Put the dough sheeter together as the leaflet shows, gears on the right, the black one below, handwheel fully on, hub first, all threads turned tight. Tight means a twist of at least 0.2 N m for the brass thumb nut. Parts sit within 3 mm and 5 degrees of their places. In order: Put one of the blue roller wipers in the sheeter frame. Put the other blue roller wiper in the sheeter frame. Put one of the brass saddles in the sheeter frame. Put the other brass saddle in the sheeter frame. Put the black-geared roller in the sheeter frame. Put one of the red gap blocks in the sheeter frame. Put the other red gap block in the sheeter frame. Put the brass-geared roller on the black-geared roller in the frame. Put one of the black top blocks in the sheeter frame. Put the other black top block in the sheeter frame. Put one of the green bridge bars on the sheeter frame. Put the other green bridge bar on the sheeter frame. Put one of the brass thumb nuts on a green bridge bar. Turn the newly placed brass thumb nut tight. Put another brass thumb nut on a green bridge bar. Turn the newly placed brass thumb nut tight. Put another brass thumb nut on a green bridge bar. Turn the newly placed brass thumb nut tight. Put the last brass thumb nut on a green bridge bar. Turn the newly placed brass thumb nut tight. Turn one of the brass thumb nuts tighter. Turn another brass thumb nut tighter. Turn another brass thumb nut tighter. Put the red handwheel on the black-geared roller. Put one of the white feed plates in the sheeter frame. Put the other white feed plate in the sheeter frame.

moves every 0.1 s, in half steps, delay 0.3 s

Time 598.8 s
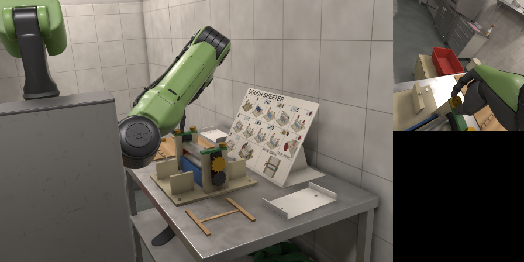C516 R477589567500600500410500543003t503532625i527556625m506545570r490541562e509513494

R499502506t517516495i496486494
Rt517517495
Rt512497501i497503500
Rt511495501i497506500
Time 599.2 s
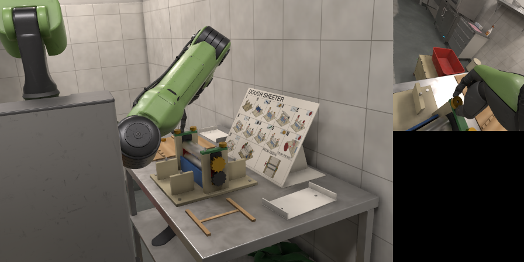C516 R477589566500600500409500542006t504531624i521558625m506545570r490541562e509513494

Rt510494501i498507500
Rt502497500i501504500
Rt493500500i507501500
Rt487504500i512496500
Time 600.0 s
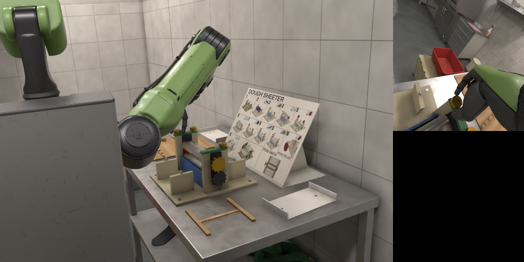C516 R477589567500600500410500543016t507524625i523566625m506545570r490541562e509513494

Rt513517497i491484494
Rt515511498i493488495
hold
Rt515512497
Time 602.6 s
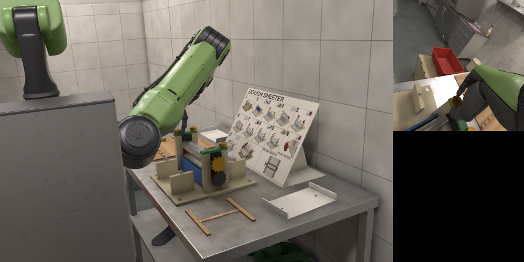C516 R477589567500600500410500543019t515523624i515570625m506544574r490540566e509513494

R497504505
hold
hold
R499504504
hold
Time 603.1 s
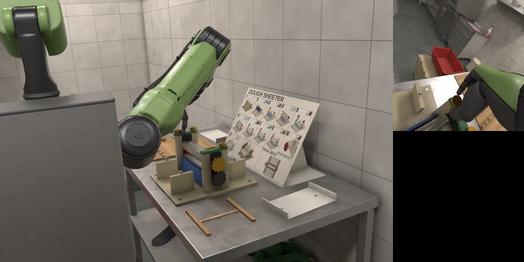C516 R477589567500600500410500543020t515523624i515571625m506544574r490540566e509513494

hold
R497504505
hold
hold
hold
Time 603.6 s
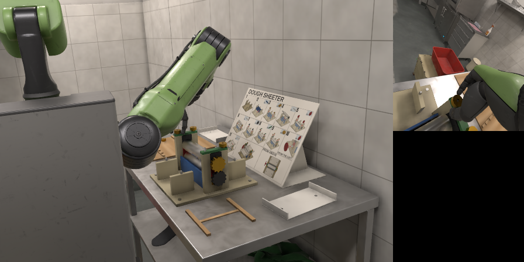C516 R477590567500600500410500543020t515523624i515571625m506544574r490540566e509513494

R498504502
hold
hold
hold
hold
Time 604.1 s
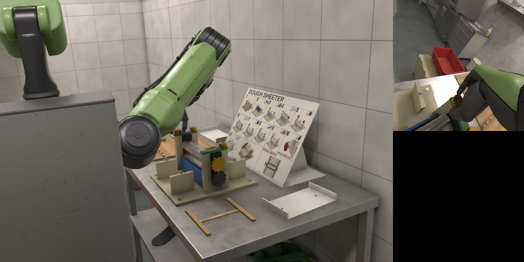C516 R477590567500600500410500543020t515523624i515571625m506544574r490540566e509513494

R497500505
R497498507
hold
R497498505
R497498505
R499498504
hold
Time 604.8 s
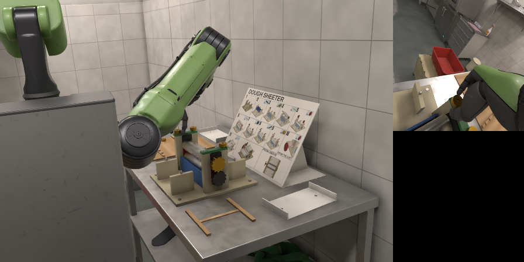C516 R477590567500600500410500543020t515523624i515571625m506544574r490540566e509513494

hold
R497502505
hold
hold
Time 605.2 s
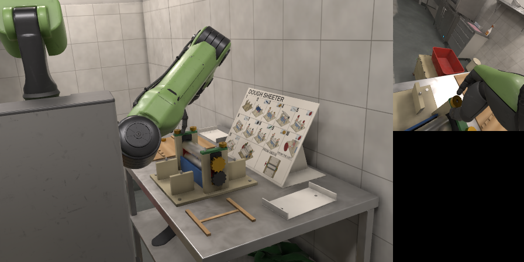C516 R477589567500600500410500543020t515523624i515571625m506544574r490540566e509513494

hold
Rt500505500i500497500
hold
Rt500505500
Rt500499500i500497500
Rt500499500
Ri500497501
Ri500497501
Ri500496500
Ri500493500
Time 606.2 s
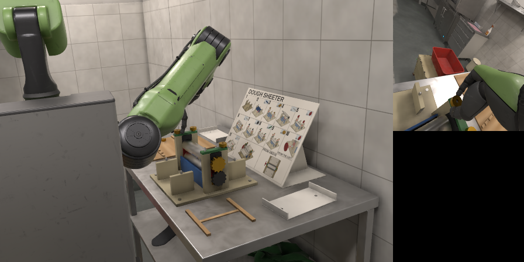C516 R477589567500600500410500543015t515525625i516566625m506544574r490540566e509513494

Ri500493500
Rt500505499i500495498
Rt501511498i502491496m500500497r500500498
Rt502517496i503485494r500500497
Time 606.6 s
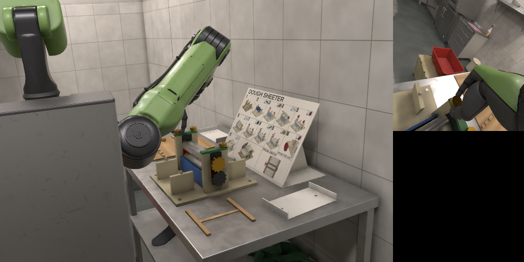C516 R477589567500600500410500543013t515525625i515562627m506544574r490540566e509513494

Rt502518495i503483494m500500497
Rt500512497i501488496m500500497r500500497
Rt500507498i501493498m500500497r500500497
Ri501493498m500500497
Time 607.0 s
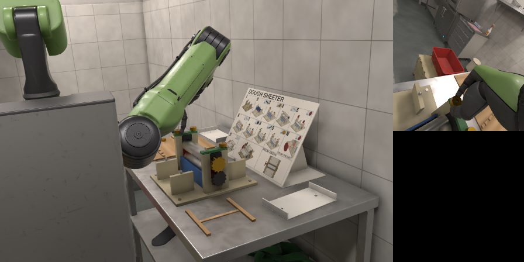C516 R477589567500600500410500543011t516527624i516562625m506544572r490540563e509513494

Rm500500497r500501497
Rm500500497
hold
Rm500500497r500501498
hold
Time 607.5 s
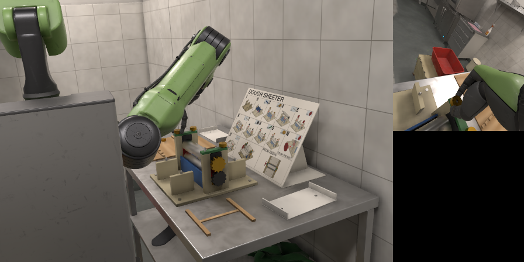C516 R477589567500600500410500543012t516527624i516562625m507544567r490541559e509513494

hold
hold
Rt500504499i500496499
Rt500501500i500499500
Rt500498500i500501500
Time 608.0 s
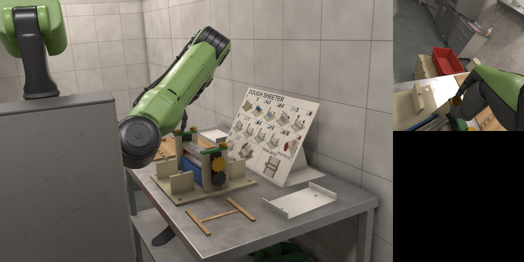C516 R477589567500600500410500543013t515526624i515563626m507544564r490542557e509513494

Rt500497500i500503500
Rt500496500i500504500
Rt500496500i500507500m500500502r500499502
Rt500499500m500498504r500499505
Rm500499507r500499505
Rm500500506r500499506
Rm500501505
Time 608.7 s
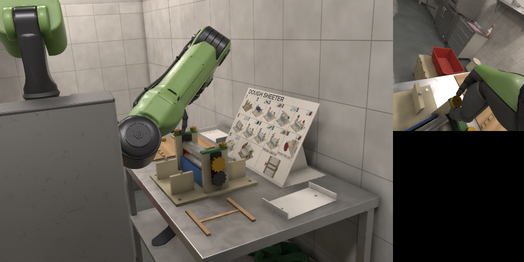C516 R477589567500600500410500543020t515522624i515569626m507544565r490542558e509513494

Rr500500503
Rm500500502r500500502
hold
hold
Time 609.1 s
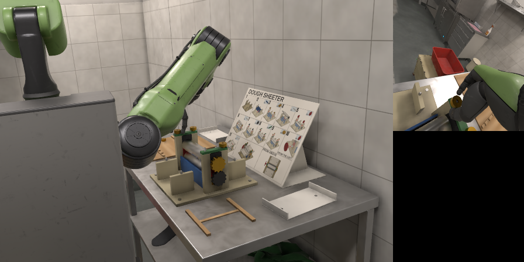C516 R477589567500600500410500543020t515522624i515571626m507543572r490540565e509513494

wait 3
R498502502505488497500
R498502500513476495500
R498502498515472495500
R498502498515472495500
R498502498515472495500
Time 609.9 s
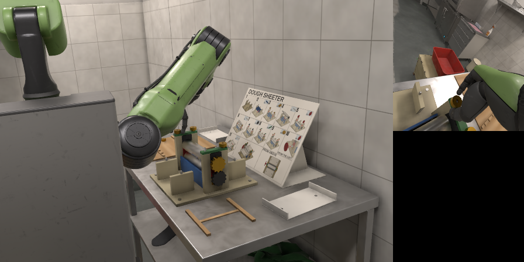C516 R477589567502600503407500537020t515522624i515571626m507543574r490540566e509513494

R498504500513474495500
R498504502508484498500
R497502503
R497502505500500500500
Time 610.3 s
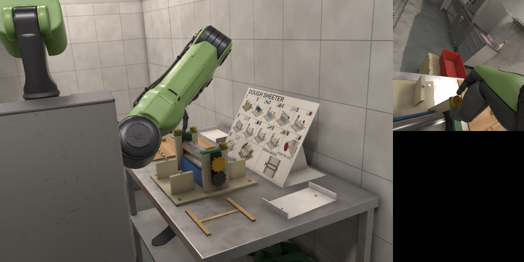C516 R477589566503599514402500519020t515522624i515571626m507543574r490540566e510513493

hold
hold
hold
Rt500508500i500491500
Rt500511500i501487500
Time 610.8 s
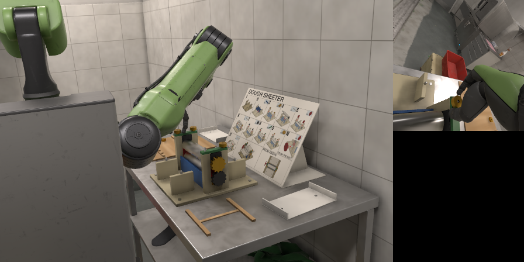C516 R477589566503598518401501512020t515522624i515571626m507543574r490540566e510513493

Rt500511500i500493499
Rt500501499i500497499
Rt501513496i502485495m500500499r500500499
R497502505t503527490i505472489m500500497r500500497
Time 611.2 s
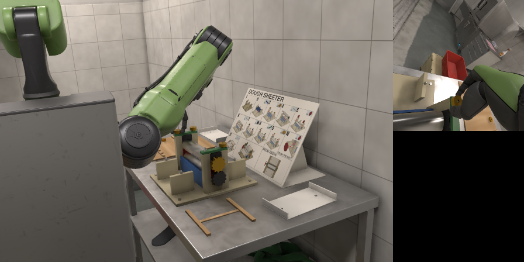C516 R477589566503598518401501513011t515527625i515564626m507543574r490540566e510513493

Rt504536484i507465482
Rm500500497r500500497
Rt504536484i507466483m500500497r500500497
Rm500500497
Rm500500497r500500497
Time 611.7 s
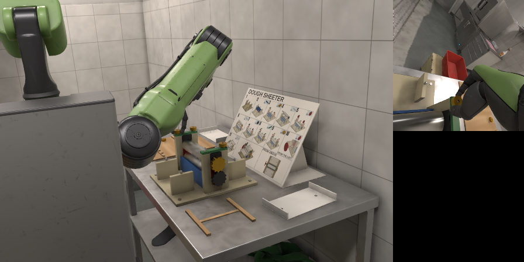C516 R477589566503598518401501512009t515528624i515562625m507543571r490540563e510513493

hold
Rm500500497r500501497
R497500505498504500500
R497500507494512501500t505534485i507466483m500500497r500501498
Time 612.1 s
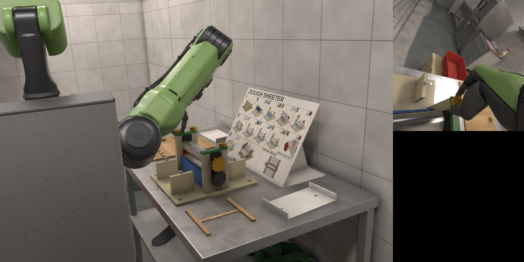C516 R477589566503598518401501512009t515529624i515562625m507543567r490540559e510513493

R496500509490516502500
R496500509490518502500
R496500511490518502500m499501499r500501499
R498500511490516502500i506468484
